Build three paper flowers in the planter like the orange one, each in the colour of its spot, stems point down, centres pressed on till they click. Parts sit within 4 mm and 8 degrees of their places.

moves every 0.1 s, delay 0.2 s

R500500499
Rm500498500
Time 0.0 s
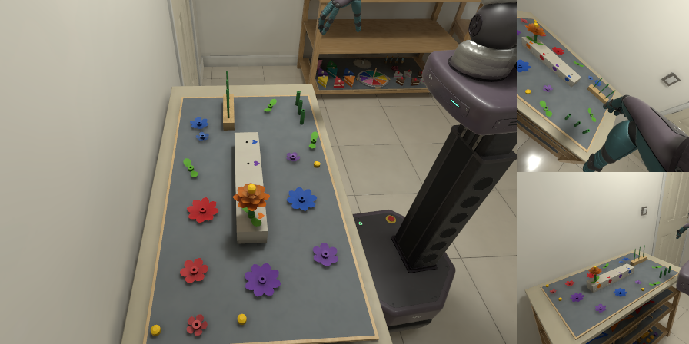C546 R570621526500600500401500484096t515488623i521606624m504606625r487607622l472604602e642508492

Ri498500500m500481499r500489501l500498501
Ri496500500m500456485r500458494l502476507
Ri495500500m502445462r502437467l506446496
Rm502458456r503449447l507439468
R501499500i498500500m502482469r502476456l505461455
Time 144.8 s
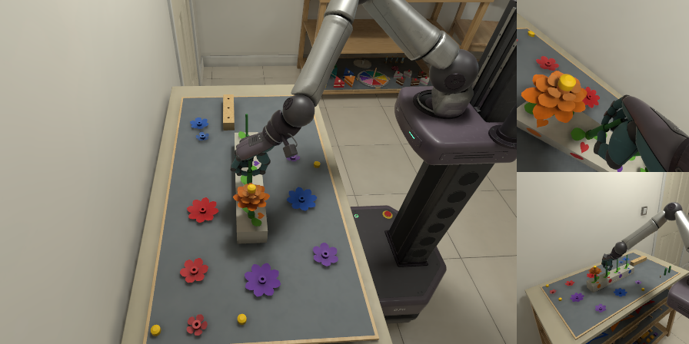C546 R498677417497600500400497495003t518533607i519558608m507544567r490542559l478541553e564573483

Rt500498500i500502500
Rt500495501i500504500
Rt500496500
Rt500498500i499504500m500500501r500500501
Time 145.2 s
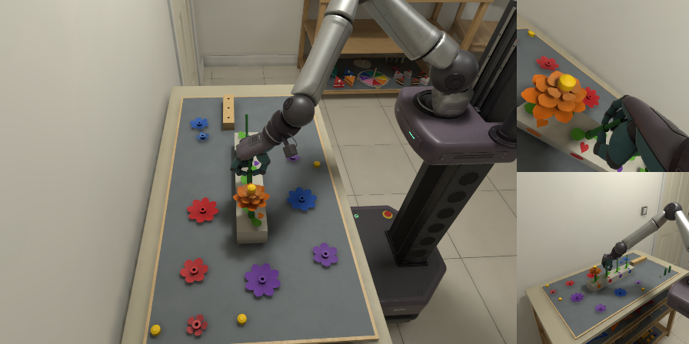C546 R498677417497600500400497495006t518531607i518560608m507544567r490542560l478540554e564573483

Rm500499504r500500502l500500502
Rm500500505l501499504
Rm500500505r500500502
Rm500500504r499500502
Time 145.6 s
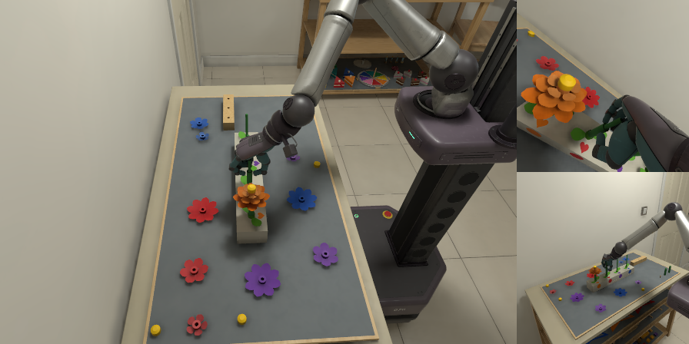C546 R498677417497600500400497495010t518529607i518564608m507544570r490542561l478540556e564573483

R501496501l500500502
R501493501r500500502
R501485500
R501476500r500499501
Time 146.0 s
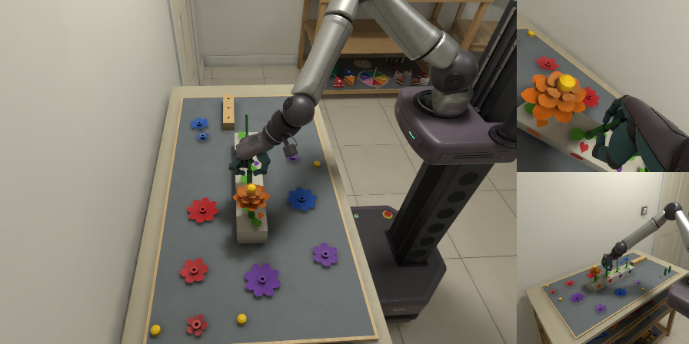C546 R498676417497600500400497495010t518529607i518564608m507543574r490542563l479539559e564573483

R501466500r500499501
R501459501
R503460505r500499501
R505465511500502500500
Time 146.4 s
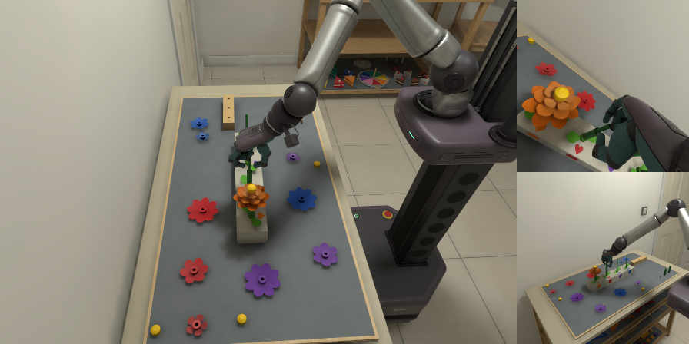C546 R498665417497600500400497495010t518529607i518564608m507543574r490541565l479539560e569566483

R509475524500504500500
R514482537500507500500e526483519
R519490550500509499500
R523495557500510499500
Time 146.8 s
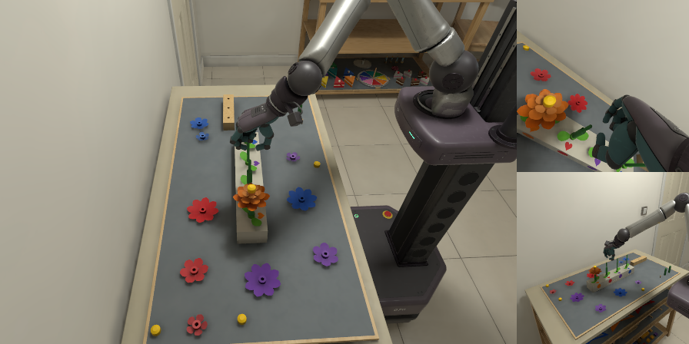C546 R500656422497600500400497498010t518529607i518564608m507543574r490540566l479539560e575561485

R524499561500511499500
R524502562500511500500
R524505562500511500500
R524507562500511499500
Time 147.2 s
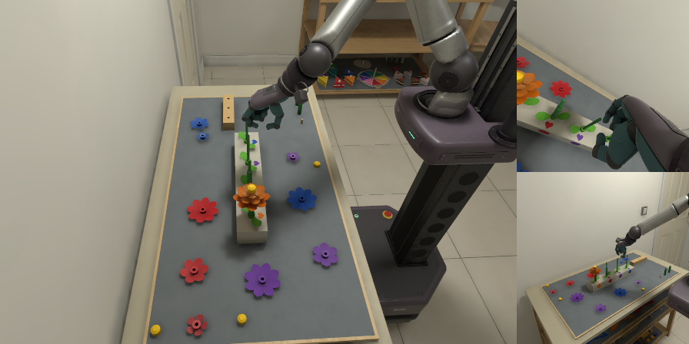C546 R507654442498600500401498511010t518529607i518564608m507543574r490540566l479539560e587554493

R524508562500511499500e530491513
R524510562500511499500
R524511561500512500500
R523512561500512500500
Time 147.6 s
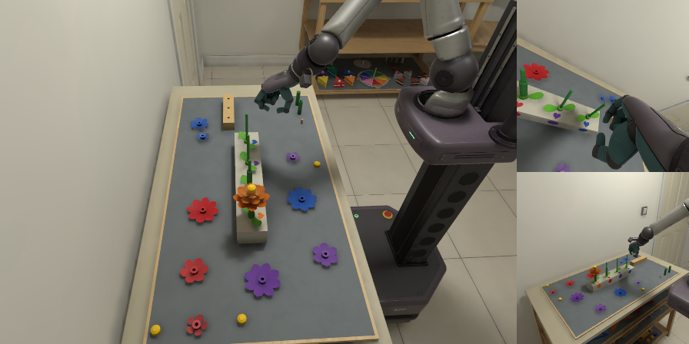C546 R517657468498600500403498526010t518529607i518564608m507543574r490540566l479539560e602548499

R523512561500511500500e521498511
R524513560500511499500e520501514
R524514560500511499500e518504516
R524516560500511499500e516506518
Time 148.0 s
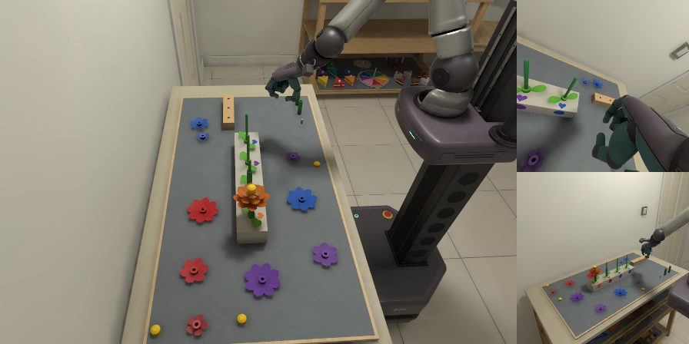C546 R525662490499600500408499540010t518529607i518564608m507543574r490540566l479539560e610547503

R523517560500511500500e515508520
R523518559500511500500e514511522
R523520558500511500500e513514524
R522522557500510500500e513517526
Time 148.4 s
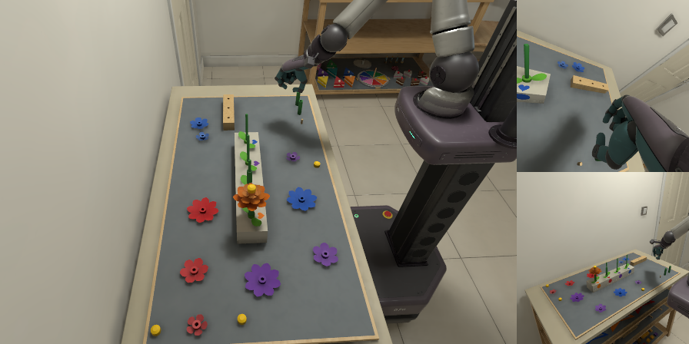C546 R532667509499600500414499551010t518529607i518564608m507543574r490540566l479539560e615549508

R521524555500510500500e512520528
R519525549500509500500e510522528
R516525539501507500500e508523526
R512524528501505499500e506523523
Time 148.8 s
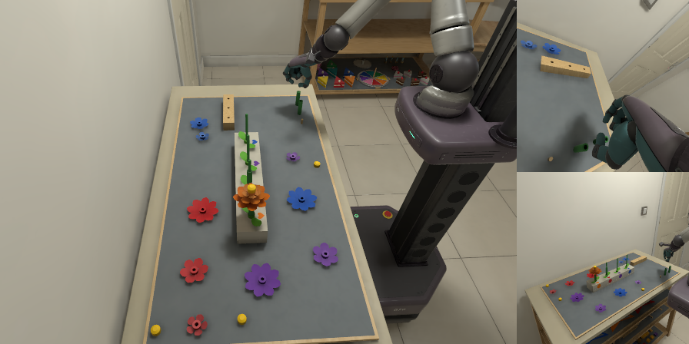C546 R540676530499600499421500561010t518529607i518564608m507543574r490540566l479539560e619555517

R507519517501504500500e504519518
R504512508e502513512
R502506503e501507507
R501503501500500500500e500504503
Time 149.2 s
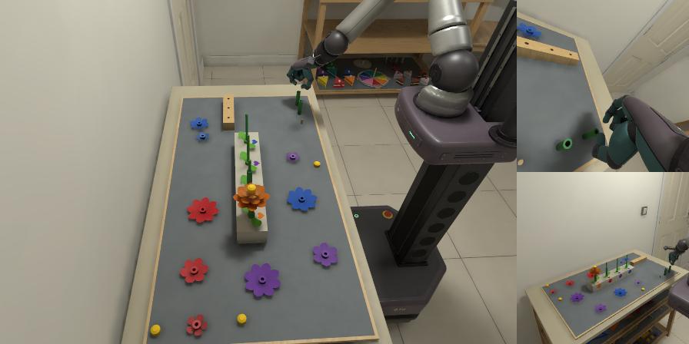C546 R544684540500600500425500566010t518529607i518564608m507543574r490540566l479539560e622564527

Re500502501
hold
hold
hold
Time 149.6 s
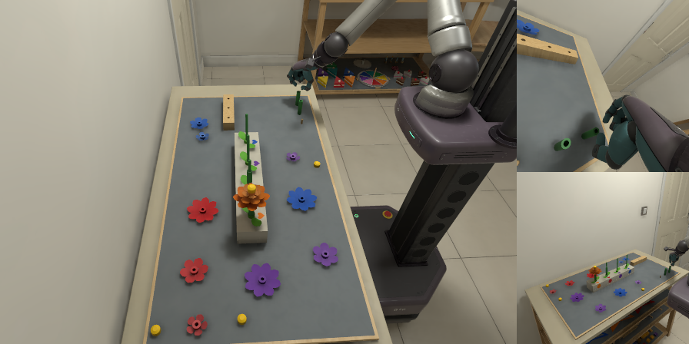C546 R544685541500600500425500566010t518529607i518564608m507543574r490540566l479539560e622565528

hold
R500499498
R500499497
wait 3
R501504499
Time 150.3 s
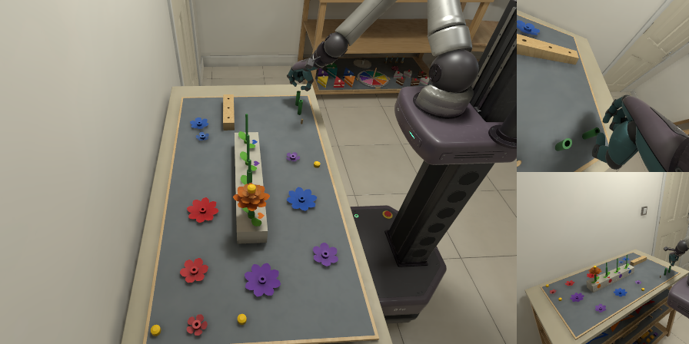C546 R544685540500600500425500566010t518529607i518564608m507543574r490540566l479539560e622565527

R501508499
R501512500
R501514500
R501514500501501500500
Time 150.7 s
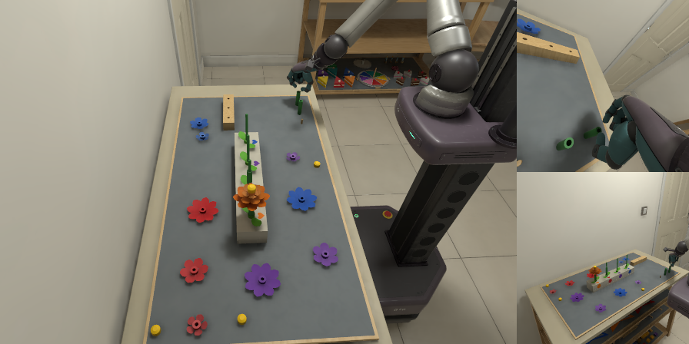C546 R544687540500600500425500566010t518529607i518564608m507543574r490540566l479539560e622566529

R502513499
R501509499
R501506499500500500500
hold
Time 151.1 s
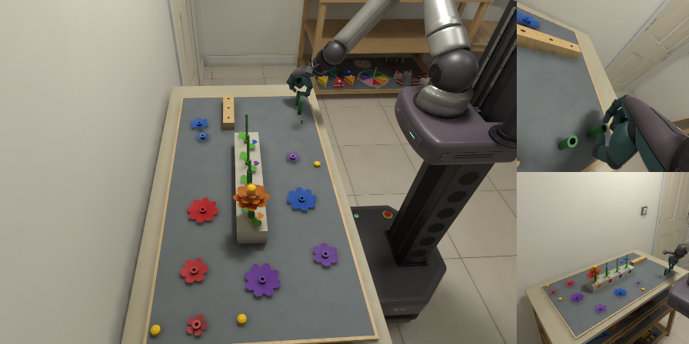C546 R544692540500600500426500567010t518529607i518564608m507543574r490540566l479539560e621572533

hold
hold
Rt500505500i501495500
hold
Ri501495500
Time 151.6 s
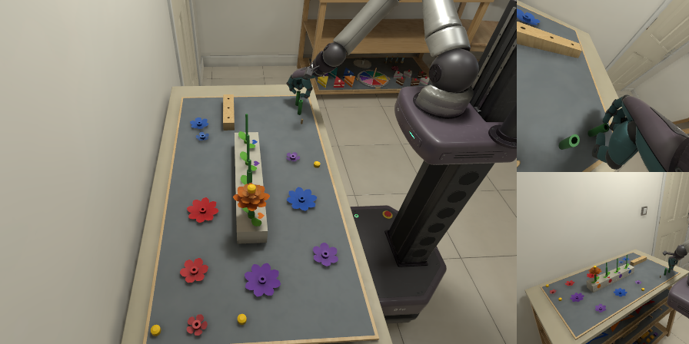C546 R544693540500600500426500567010t518529607i518564608m507543574r490540566l479539560e621572533

Rt500502500i500495500
Rt500499499i500499499
Rt500501498i500497498m500500498r500500498l500500498
Rt501503497i501497497m500500497r500500497l501500497
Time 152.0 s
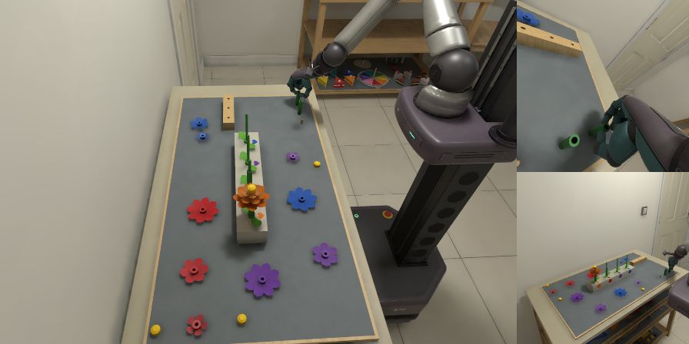C546 R544693540500600500426500567004t518533607i518559609m507543574r490540566l479539560e621572533

Rt501504498i501495498m500500497
Rt500504499m500500497r500500497l501501497
R501498499t499502500i500496499m500500497r500500497
R501497499t499501500i500498500m500500497l500500498
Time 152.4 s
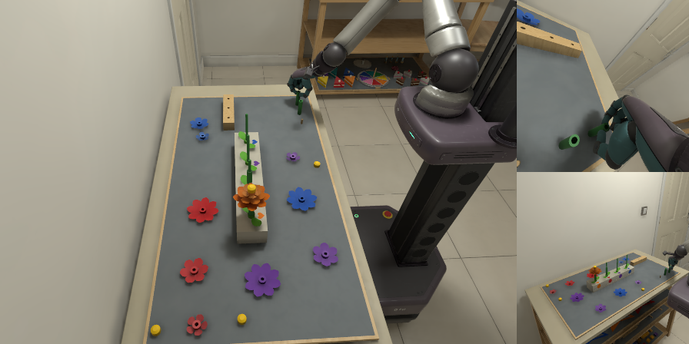C546 R544693540500600500426500567003t518533606i518559608m507544571r490540563l479539557e621572533

R501495499i500498499m500500497r500501498l500501498
R500491499m500500499l500501499e502493496
R500482499i501497498r500501500e503483489
R500472498e502473480
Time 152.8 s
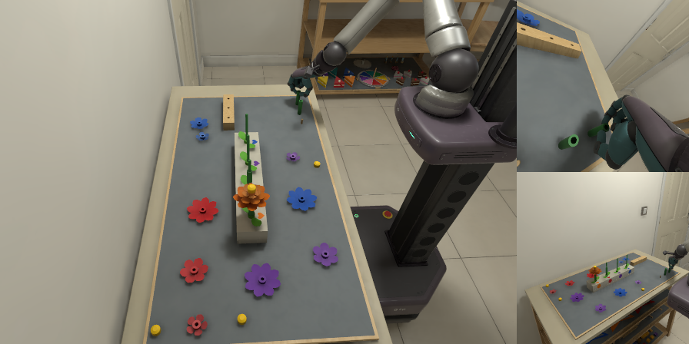C546 R544692540500600500426500567003t518533606i518559608m507544567r490541560l479540554e621571532

R495464492e498466472
R489460483500499500500e493464466
R481460471e487466463
R475462461500498500500e484470462
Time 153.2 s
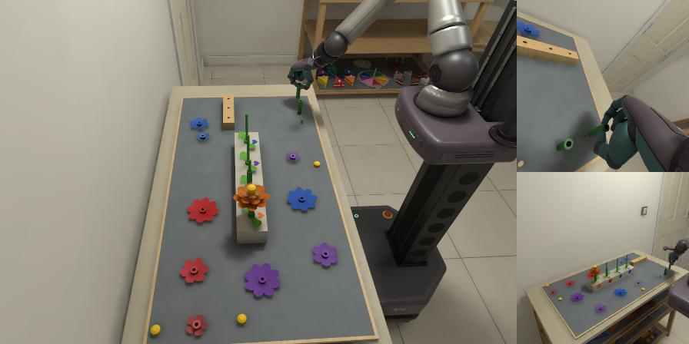C546 R542680538500600500426500567003t518533606i519559608m507544567r490541560l479541554e621560523

R470465455e482477466
R468468452500498500500e483483471
R467471451
R467473450499498500500
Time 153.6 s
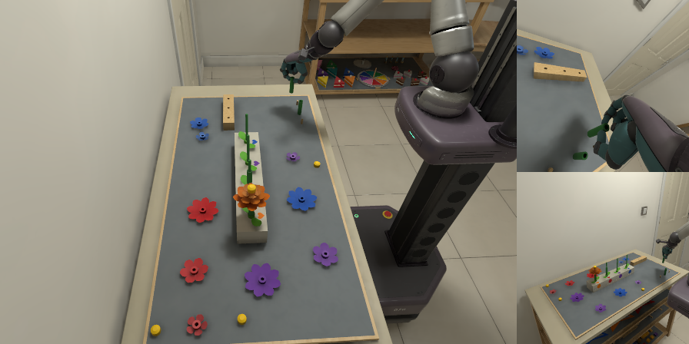C546 R532667523500600500424500565003t518533606i519559608m507544567r490541560l479541554e615551511

R466475449499498500500
R466476449500498500500
R466478449500498500500
R466478449500498500500
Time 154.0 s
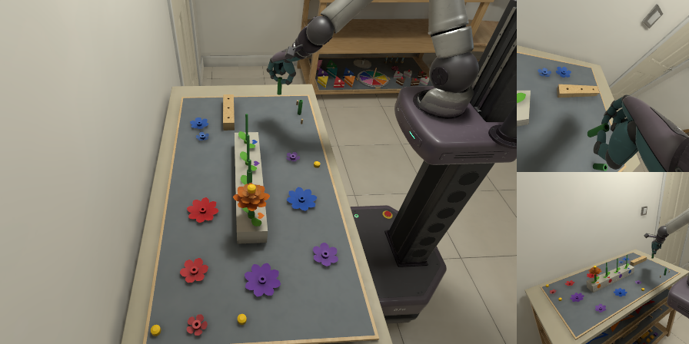C546 R519658504500600500423500563003t518533606i519559608m507544567r490541560l479541554e608548504

R466479449500498500500
R466480449500498500500e471509491
R468482452500498500500
R472485457
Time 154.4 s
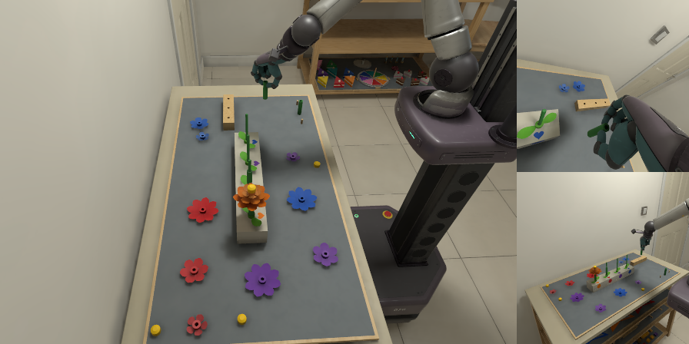C546 R508651488500600500421500562003t518533606i519559608m507544567r490541560l479541554e601549500

R479489467
R485493476500499500500
R491495485
R494497490
